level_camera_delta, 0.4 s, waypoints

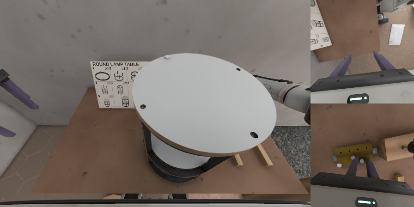R 394 597 457, 5 99 13, 95 0 -32, 29. L -421 312 200, 0 100 0, -4 0 -100, 90. Base. Head 0 50. Camera 1243, 0 77 64, 100 0 0

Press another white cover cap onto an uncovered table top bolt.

R500499500500500500471 L500500500 B500500500
